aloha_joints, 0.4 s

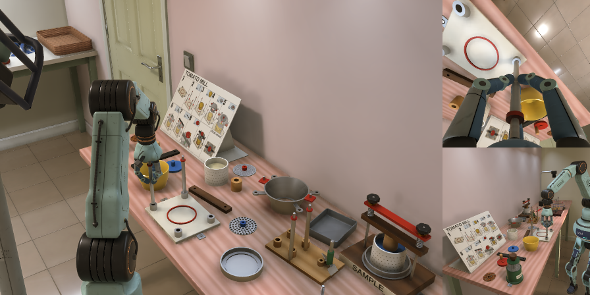R joints 9 23 97 0 53 -52, 492 -85 140, 0 -1 -100, 74 67 -1, 7, tips 0 -12 146, 10 5 146, -10 5 146. Torso joints 293. Base. Camera -914 -175 1043, 87 -9 -49, -11 -99 0
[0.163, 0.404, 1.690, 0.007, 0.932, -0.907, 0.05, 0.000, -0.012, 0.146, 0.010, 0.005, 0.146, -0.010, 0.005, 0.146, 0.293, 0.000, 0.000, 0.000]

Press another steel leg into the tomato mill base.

[0.158, 0.410, 1.708, -0.003, 0.900, -0.896, 0.00, 0.000, -0.002, 0.140, -0.004, -0.003, 0.137, 0.003, -0.003, 0.138, 0.293, 0.000, 0.000, 0.000]
